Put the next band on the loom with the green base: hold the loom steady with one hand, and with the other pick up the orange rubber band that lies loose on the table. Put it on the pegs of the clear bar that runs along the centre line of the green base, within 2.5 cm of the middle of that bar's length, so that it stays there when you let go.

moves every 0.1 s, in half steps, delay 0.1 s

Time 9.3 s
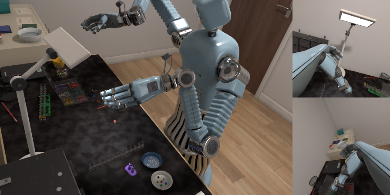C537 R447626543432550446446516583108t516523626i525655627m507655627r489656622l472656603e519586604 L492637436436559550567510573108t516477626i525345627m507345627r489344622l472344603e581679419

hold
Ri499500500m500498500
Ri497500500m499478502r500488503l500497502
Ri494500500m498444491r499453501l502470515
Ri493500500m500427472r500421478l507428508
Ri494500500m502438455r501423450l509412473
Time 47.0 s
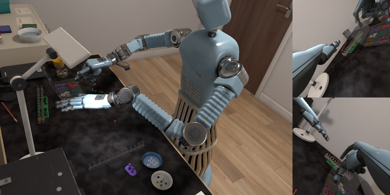C537 R449681506472594480424466445042t516543628i516635628m507569581r491563572l479561563e517665606 L459689456490599501598510486053t558359561i528299593m504282592r480294588l455325576e566667418

L500500500
Lm500500499
hold
hold
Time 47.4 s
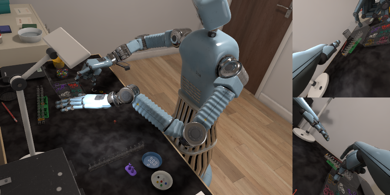C537 R449681506472594480424466445042t516543628i516635628m507569581r491563572l479561563e517665606 L459689456490599501598510486053t558359561i528299593m504282591r480294588l455325576e566667418

hold
hold
hold
hold
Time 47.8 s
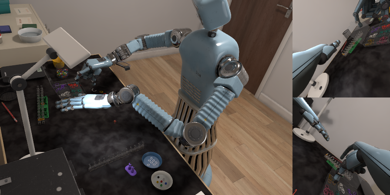C537 R449681506472594480424466445042t516543628i516635628m507569581r491563572l479561563e517665606 L459689456490599501598510486053t558359561i528299593m504282591r480294588l455325576e566667418

hold
hold
hold
hold
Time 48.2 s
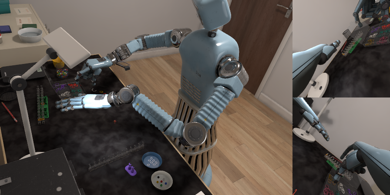C537 R449681506472594480424466445042t516543628i516635628m507569581r491563572l479561563e517665606 L459689456490599501598510486053t558359561i528299593m504282591r480294588l455325576e566667418

done
